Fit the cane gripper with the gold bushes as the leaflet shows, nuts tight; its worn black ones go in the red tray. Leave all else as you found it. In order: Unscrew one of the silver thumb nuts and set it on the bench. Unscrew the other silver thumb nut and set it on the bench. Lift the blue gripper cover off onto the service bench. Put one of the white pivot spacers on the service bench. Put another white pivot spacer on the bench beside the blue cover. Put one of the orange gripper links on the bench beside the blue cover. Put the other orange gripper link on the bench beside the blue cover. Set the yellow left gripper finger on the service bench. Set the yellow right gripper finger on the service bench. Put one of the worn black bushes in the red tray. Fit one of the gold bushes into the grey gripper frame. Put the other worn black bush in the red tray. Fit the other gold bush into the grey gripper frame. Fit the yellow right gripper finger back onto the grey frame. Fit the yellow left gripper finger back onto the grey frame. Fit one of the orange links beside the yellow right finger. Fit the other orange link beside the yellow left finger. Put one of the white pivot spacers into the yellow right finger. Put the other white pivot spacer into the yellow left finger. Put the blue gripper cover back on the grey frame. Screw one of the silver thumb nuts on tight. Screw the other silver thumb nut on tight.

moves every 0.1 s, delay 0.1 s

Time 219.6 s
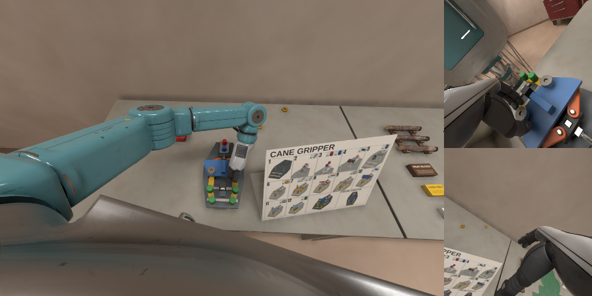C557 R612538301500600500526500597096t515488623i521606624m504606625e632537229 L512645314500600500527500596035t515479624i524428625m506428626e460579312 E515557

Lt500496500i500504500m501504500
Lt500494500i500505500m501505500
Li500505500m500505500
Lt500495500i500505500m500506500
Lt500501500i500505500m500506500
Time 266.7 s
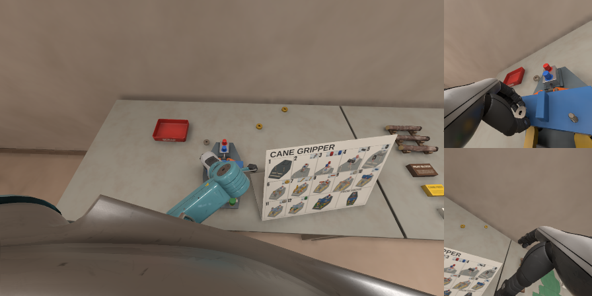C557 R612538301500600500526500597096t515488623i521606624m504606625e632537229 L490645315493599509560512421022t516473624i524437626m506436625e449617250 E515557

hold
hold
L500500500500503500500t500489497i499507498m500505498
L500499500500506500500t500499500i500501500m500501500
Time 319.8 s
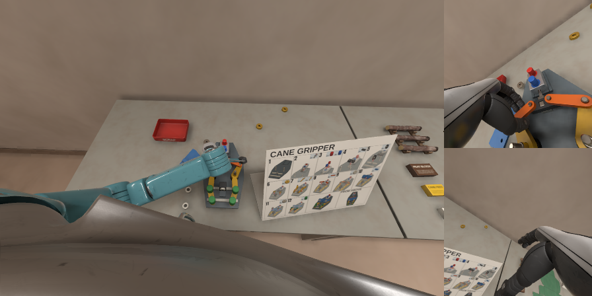C557 R612538301500600500526500597096t515488623i521606624m504606625e632537229 L490652328500600500536500407021t515471624i524435625m506436625e431611276 E515557

Li500504500m500505500
Lt500497500i500504500m500505500
Lt500501500i500505500m501500500
Li500503500
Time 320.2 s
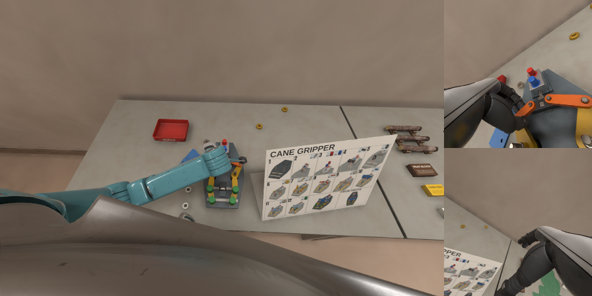C557 R612538301500600500526500597096t515488623i521606624m504606625e632537229 L490652328500600500536500407015t515469625i524439625m506440626e431611276 E515557

Lt500494498i499501499m500503498
Lt501488497i499502499m499506498
Lt501485496i499504498m499507497
Lt501487496i499506498
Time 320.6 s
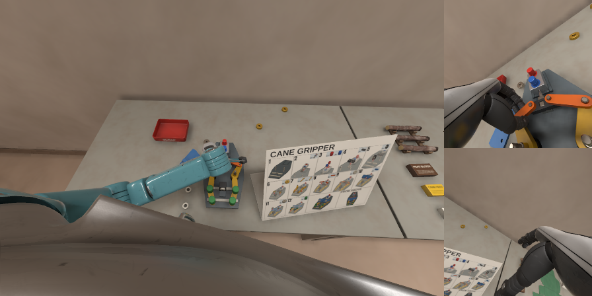C557 R612538301500600500526500597096t515488623i521606624m504606625e632537229 L490652328500600500536500407013t515468624i524440625m506440625e431611276 E515557

L500495500t501488497m500507497
L500485500
L497477501500503500500e494496508
L492474501500508500500e485493510
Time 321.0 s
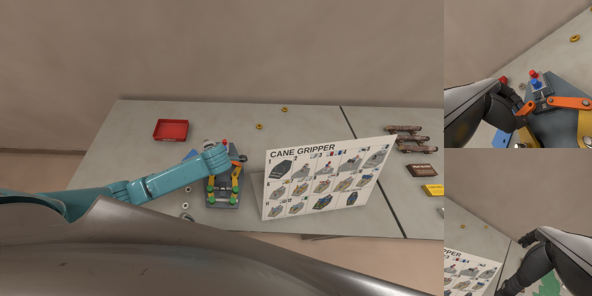C557 R612538301500600500526500597096t515488623i521606624m504606625e632537229 L490648328500600500535500406012t515467624i524440625m507440625e432611276 E515557

L482480504500517500500e467489508
L470490507500527500500e444481505
L462503508500535500500e429470501
L459514508500538500500e427461497
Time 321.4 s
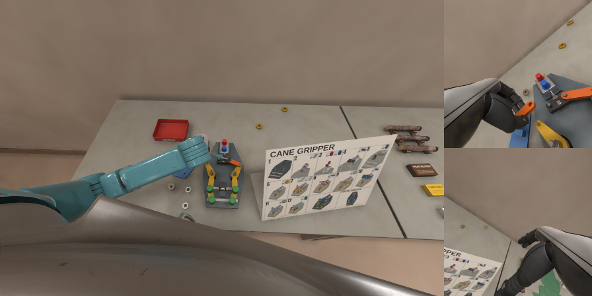C557 R612538301500600500526500597096t515488623i521606624m504606625e632537229 L481642330500600500506500400012t515467624i524440625m507440625e418606280 E515557

L461523507500537500500e437457496
L464530507500534500500
L471530506500527499500
L481527504500517499500
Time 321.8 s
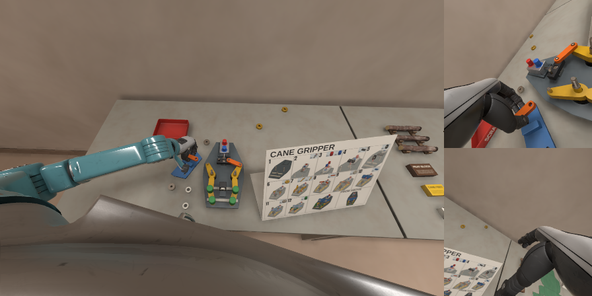C557 R612538301500600500526500597096t515488623i521606624m504606625e632537229 L465652333499600500456500410012t515467624i524440625m507440625e392590279 E515557

L490521502500508499500
L496515500
L499509500
hold
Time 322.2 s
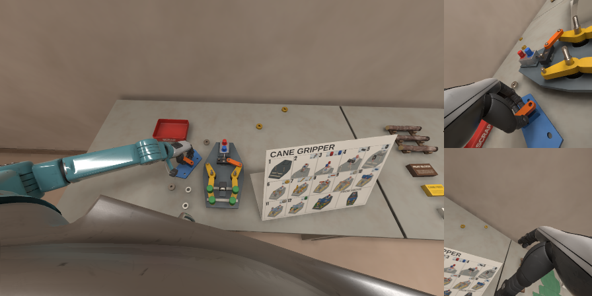C557 R612538301500600500526500597096t515488623i521606624m504606625e632537229 L462660334500600500446500416012t515467624i524440625m507440625e389587278 E515557

hold
hold
L498503500
L497505500500501500500
L497504500
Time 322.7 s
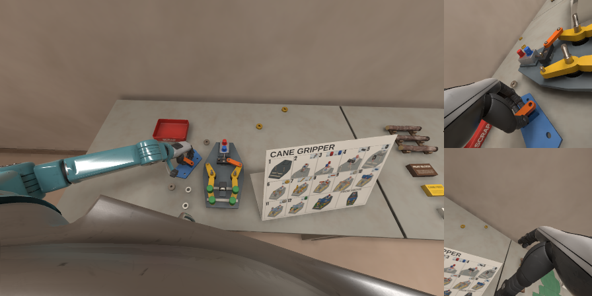C557 R612538301500600500526500597096t515488623i521606624m504606625e632537229 L461661334500600500447501416012t515467624i524440625m507440625e389587278 E515557

hold
hold
hold
Lt500494498i500503499m500503499
L500500500500499500500t499500500i500501500m500501500
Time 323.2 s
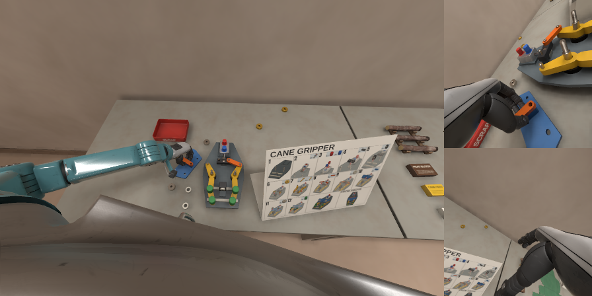C557 R612538301500600500526500597096t515488623i521606624m504606625e632537229 L461662334500600500446500416012t515467624i524440625m507440625e389587278 E515557

Lt500501500i500499500m500499500
L501498500t500501500i500498500m500498500
L502490500t500501500i500497500m500497500
L505480500t500502500i500497500m500497500
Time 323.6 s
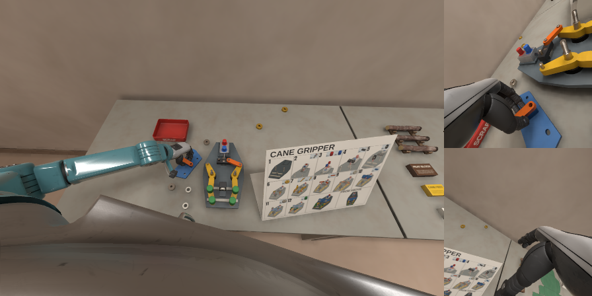C557 R612538301500600500526500597096t515488623i521606624m504606625e632537229 L461661334500600500446500416016t515470624i524439625m507439625e389587278 E515557

L516470498t500505500i500494500m500494500
L531465496499499500500
L545467494499497500500
L553473493500496501500
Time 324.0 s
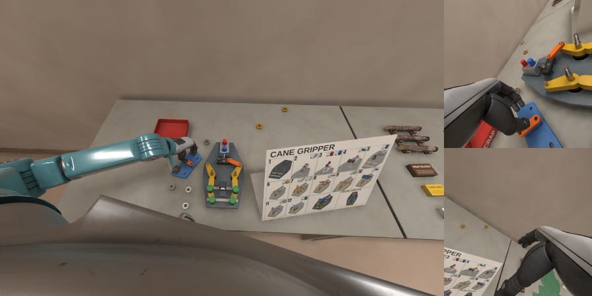C557 R612538301500600500526500597096t515488623i521606624m504606625e632537229 L466652333500600500447501415024t515473624i524434625m507434625e390587280 E515557

L558481492500496501500e548528517
L560488492500496500500e554526516
L559495493500497500500e556524512
L554501493500497500500e554520507
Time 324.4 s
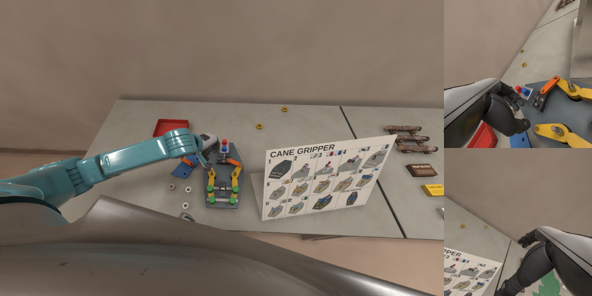C557 R612538301500600500526500597096t515488623i521606624m504606625e632537229 L491641330500600500452500412028t515474624i524432625m507432626e409598287 E515557

L541504494500497500500e541513503
L528505496
L517505498
L510504499
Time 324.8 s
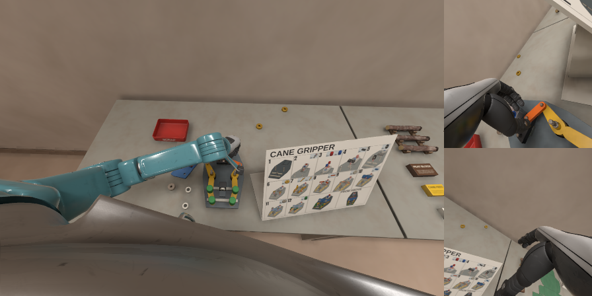C557 R612538301500600500526500597096t515488623i521606624m504606625e632537229 L509642327500600500455499410028t515474624i524432625m507432626e427604289 E515557

hold
hold
L500500500500499500500
hold
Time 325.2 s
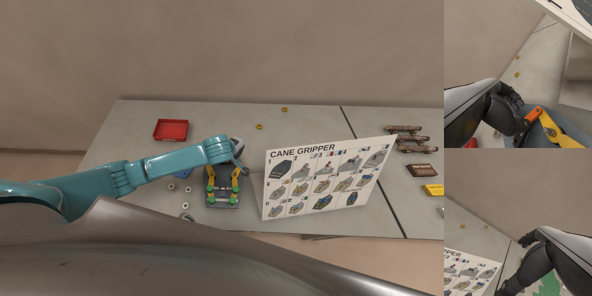C557 R612538301500600500526500597096t515488623i521606624m504606625e632537229 L512643327500600500455500411028t515474624i524432625m507432626e430605289 E515557

hold
L499508500
L498515500
L498518501500499500500
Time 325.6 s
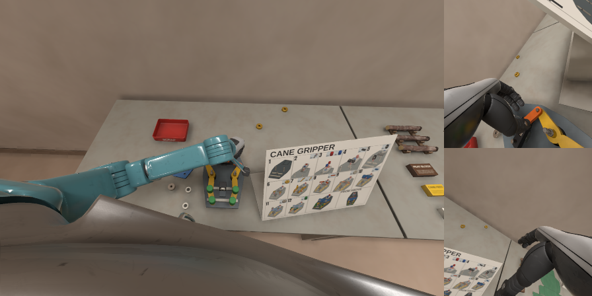C557 R612538301500600500526500597096t515488623i521606624m504606625e632537229 L512643327500600500456500410028t515474624i524432625m507432626e430605288 E515557

L499516501
L500513500
L500508500
L500504500
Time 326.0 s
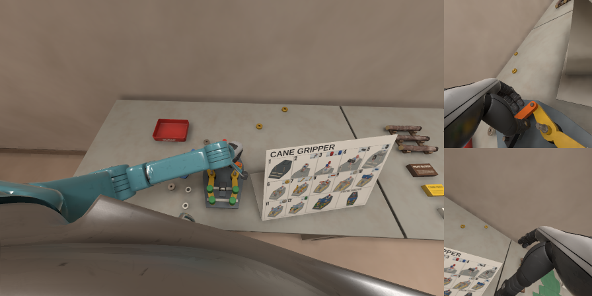C557 R612538301500600500526500597096t515488623i521606624m504606625e632537229 L511651327500600500457499410028t515474624i524432625m507432626e430606286 E515557

hold
hold
hold
Lt500494500i500505500m500506500
hold
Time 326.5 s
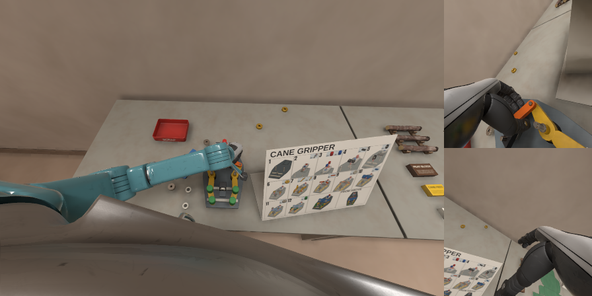C557 R612538301500600500526500597096t515488623i521606624m504606625e632537229 L511652327500600500457500410027t515474624i524432625m507432626e430606286 E515557

Lt500494500i500505500m500506500
Lt500495500i500505500m500506500
Lt500496500i500505500m500506500
Lt500501500i500505500m499501499
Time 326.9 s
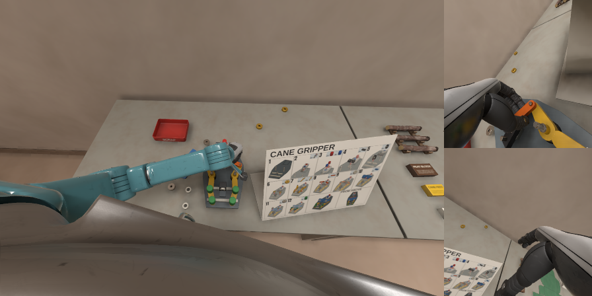C557 R612538301500600500526500597096t515488623i521606624m504606625e632537229 L511652327500600500457500410015t515468625i524438626m507439626e430606286 E515557

Lt500496498i499501499m499503498
Lt501490497i499503499m499505498
L500500499t501485495i499504498m500507497
Lt501486496i499506498
